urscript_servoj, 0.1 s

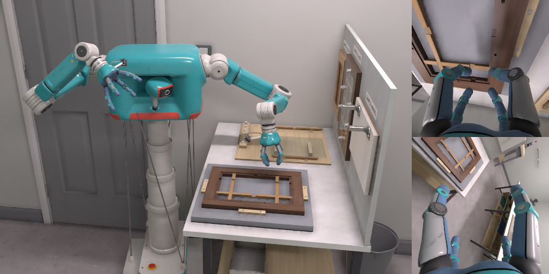R joints 66 42 -24 122 77 -84 87, 431 -62 1246, 41 67 -62, 91 -23 34, 126, tips 0 -73 123, 72 0 123, 0 72 123, -72 0 123. L joints -7 62 4 121 52 -93 60, 336 499 917, 20 14 -97, -77 -59 -24, 45, tips 0 29 123, 30 0 123, 0 -29 123, -30 0 123. Torso joints 512. Base. Camera 1961 221 1769, -91 0 -41, 1 100 -1
servoj([1.1584, 0.7357, -0.4140, 2.1375, 1.3374, -1.4593, 1.5223]) # right
rq_move(0) # right
set_thumb([0.000, -0.073, 0.123]) # right
set_index([0.072, 0.000, 0.123]) # right
set_middle([0.000, 0.072, 0.123]) # right
set_ring([-0.072, 0.000, 0.123]) # right
servoj([-0.1157, 1.0850, 0.0651, 2.1124, 0.9061, -1.6312, 1.0402]) # left
rq_move(163) # left
set_thumb([0.000, 0.029, 0.123]) # left
set_index([0.030, 0.000, 0.123]) # left
set_middle([0.000, -0.029, 0.123]) # left
set_ring([-0.030, 0.000, 0.123]) # left
set_torso([0.512])
set_base([0.000, 0.000, 0.0000])

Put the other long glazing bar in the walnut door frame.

servoj([-0.3641, 1.1041, 0.2050, 2.2383, 0.8541, -1.5656, 1.0342]) # left
set_middle([0.000, -0.030, 0.123]) # left
set_ring([-0.029, 0.000, 0.123]) # left
set_base([0.000, 0.000, -0.0001])
